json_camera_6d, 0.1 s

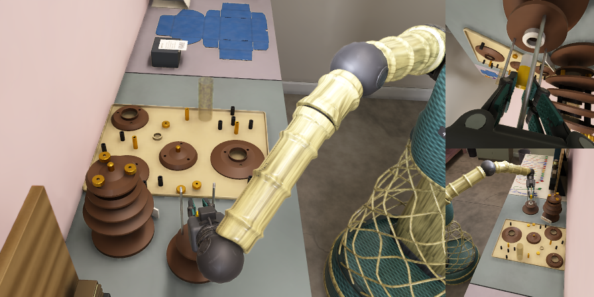R -54 148 978, -22 -23 95, -97 12 -19, 21. Base. Camera 1765, 5 -72 -69
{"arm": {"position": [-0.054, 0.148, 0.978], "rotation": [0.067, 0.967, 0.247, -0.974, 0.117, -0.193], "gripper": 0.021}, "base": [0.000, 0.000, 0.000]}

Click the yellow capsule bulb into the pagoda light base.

{"arm": {"position": [-0.057, 0.163, 0.994], "rotation": [0.067, 0.967, 0.247, -0.974, 0.117, -0.195], "gripper": 0.013}, "base": [0.000, 0.000, 0.000]}
